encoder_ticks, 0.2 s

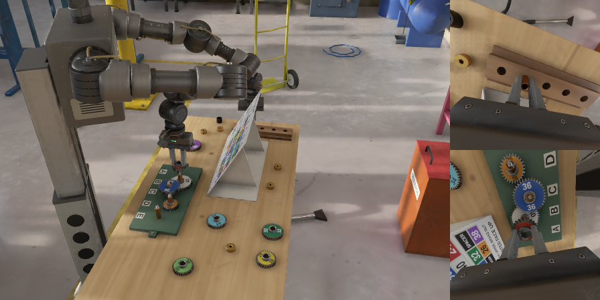R joints 85 6 -121 134 -70 -25 151, 287 -114 119, 0 0 -100, -91 42 0, 26. L joints 79 4 -128 39 -55 21 27, 647 200 49, 0 0 -100, 95 -32 0, 15. Torso joints 926. Base. Camera 205 -1325 988, 17 81 -56, 97 -22 -2
3013,2111,677,3578,1249,1762,3761,26,2951,2093,590,2497,1419,2285,2358,15,926,0,0,2048

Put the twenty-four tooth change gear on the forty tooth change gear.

3009,2110,676,3574,1249,1760,3758,0,2951,2095,591,2499,1419,2284,2358,0,926,0,0,2048
